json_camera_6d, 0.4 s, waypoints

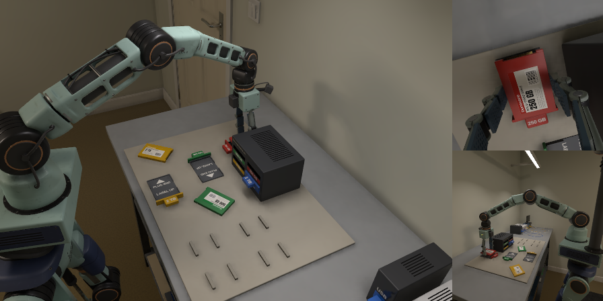R 69 -52 1334, 6 81 59, 44 51 -74, 69. Base. Camera 846, 1 -78 -62
{"arm": {"position": [0.069, -0.052, 1.334], "rotation": [0.895, -0.304, 0.325, 0.441, 0.508, -0.739], "gripper": 0.069}, "base": [0.000, 0.000, 0.000]}

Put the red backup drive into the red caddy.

{"arm": {"position": [0.066, -0.041, 1.341], "rotation": [0.895, -0.306, 0.324, 0.441, 0.506, -0.741], "gripper": 0.060}, "base": [0.000, 0.000, 0.000]}
